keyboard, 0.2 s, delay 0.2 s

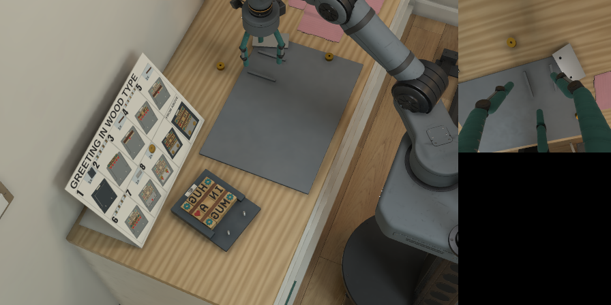R -3 1554 1141, 0 100 -1, -4 1 100, 94. Base. Camera 1644, -6 88 47, 100 6 0

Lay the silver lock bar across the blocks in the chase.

> d6 f10 w29 e3
